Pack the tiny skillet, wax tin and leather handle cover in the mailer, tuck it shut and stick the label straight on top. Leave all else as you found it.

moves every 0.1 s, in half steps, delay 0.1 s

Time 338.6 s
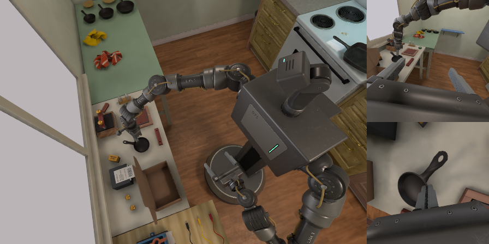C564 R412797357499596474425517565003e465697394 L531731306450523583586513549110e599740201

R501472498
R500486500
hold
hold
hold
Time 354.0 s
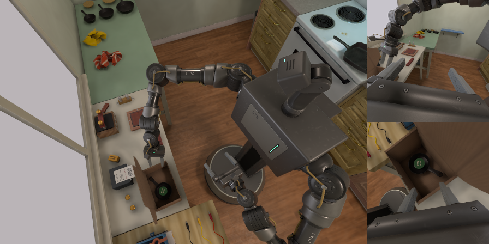C564 R451775312499585448400501504058e464686402 L531731306450523583586513549110e599740201

R492482551502510500500
R494492526
hold
R500500500502500500500
R500500500
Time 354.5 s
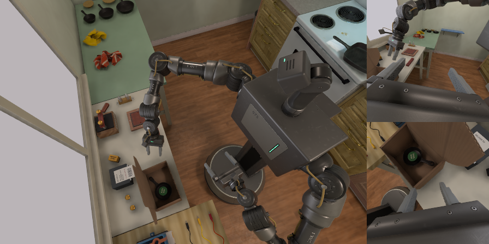C564 R449771324495586450401501512058e467683413 L531731306450523583586513549110e599740201

R500500500
hold
B500500496
B500500490
B500500481
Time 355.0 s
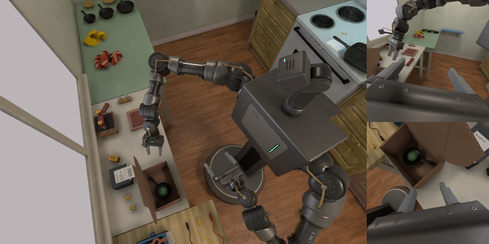C564 R449771324495587450401501513058e467683413 L531731307450523583586513548110e598740201

B500500473
R499500504 B500500466
B500500460
L500500502 B500500454
B500500447
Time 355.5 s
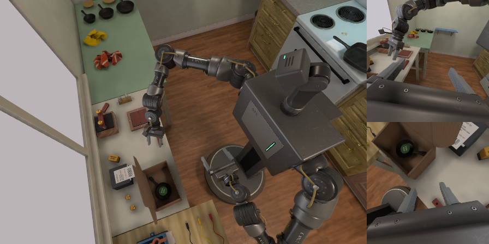C564 R449771341490587451403501523058e476683427 L528731314459523588591513539110e584740203

L500500502 B500500441
R500500502 B500500436
R501500504 B500500431
B500500427
B500500424
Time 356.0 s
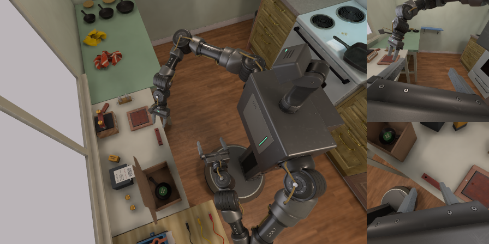C564 R454771376479587455410501544058e500683454 L525731332480523595598513518110e555740211

R502498500 B500500421
B500500419
R500498500500502500500 B500500415
B500500414
B500500414
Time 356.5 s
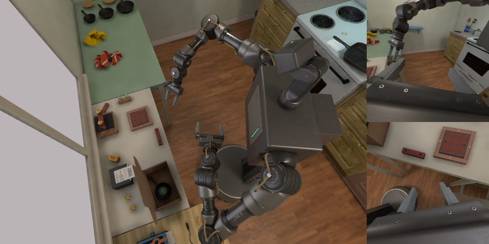C564 R475771423465587464430502571058e548683483 L528731358512523597598513485110e513740236

R502500500 B500500415
B500500417
B500500418
B500500422
B500500424
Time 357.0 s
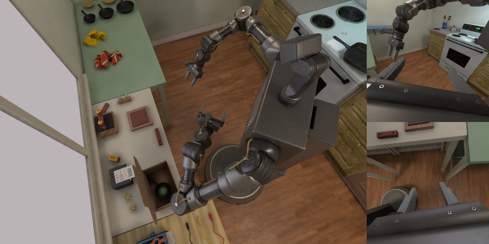C564 R504771455457587475453502588058e586683492 L537731378538523589590513458110e491740262

B500500428
B500500433
B500500439
B500500443
R498500499 B500500448
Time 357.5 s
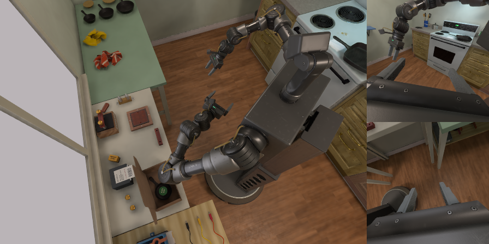C564 R538771477452587487477502597058e627683492 L550731394560523577576513436110e476740294

B500500456
B500500463
B500500470
R498498499 B500500477
B500500484
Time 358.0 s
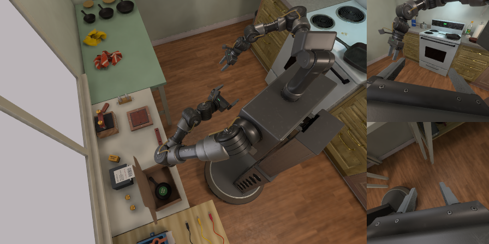C564 R562771486450587496494502600058e654683485 L561731402572523565564513425110e470740316

R496500499500498500500 L498500499 B500500492
R498500499 B501500500
B503500508
B505500515
B508500523
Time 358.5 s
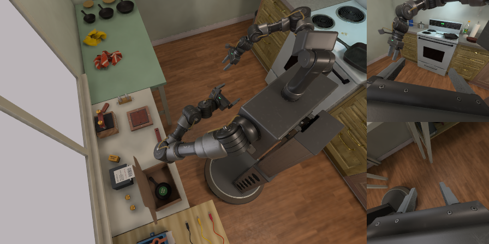C564 R563771486450587496494502600058e652683486 L561731403572523565564513424110e470740316

B511500529
R496500499 B515500536
B517501543
L496500499 B519501550
B521501555
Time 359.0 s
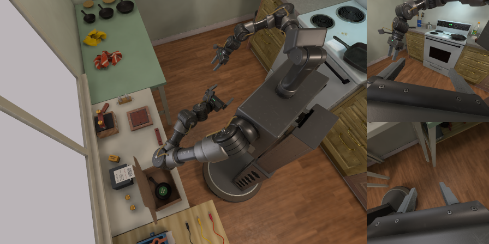C564 R539771485451587489481502598058e624683497 L548731402563523574573513433110e469740303

B524501559
B526501565
R498502500 B527502570
B528502574
B530502577
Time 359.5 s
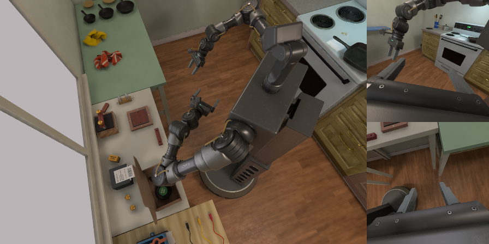C564 R500771477454587479461502592058e586683506 L527731397547523585585513450110e470740286

R499498496 B532502579
B532503581
B533503585
B533503584
B534503583
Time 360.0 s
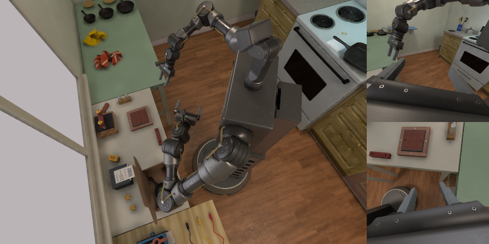C564 R450771451463587466435502576058e523683505 L500731383519523595597513478110e479740259

B534503585
B533503582
B533503582
B531503579
B530503578
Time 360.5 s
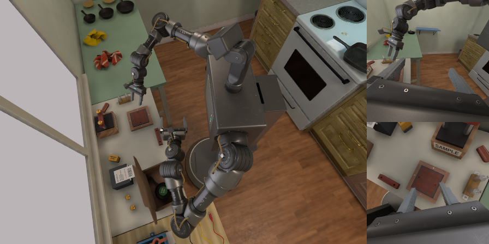C564 R409771410475587457415502552058e462683483 L477731360488523597599513509110e496740237

B529503573
B528502568
B526502564
B524502561
R502498501 B522502555
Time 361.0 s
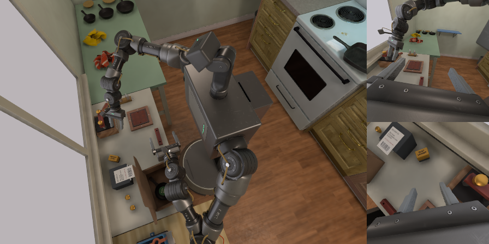C564 R384771361489587451403502525058e409683443 L463731333460523589592513537110e519740220

B520502550
B517502544
R500500502 B514501538
B512501531
B509501525
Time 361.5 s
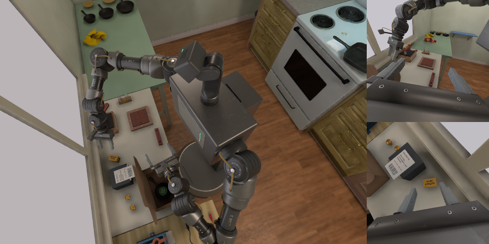C564 R377771331497587450400502508058e389683418 L459731317446523581584513552110e532740215

R501498504 B506501518
R499498504 L501500504 B504501511
hold
R500500502
hold
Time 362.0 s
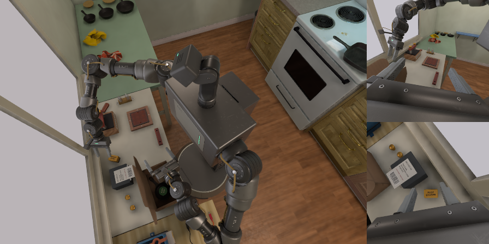C564 R375771323499587450400502504058e385683413 L459731313443523579582513556110e535740214

hold
hold
hold
hold
hold
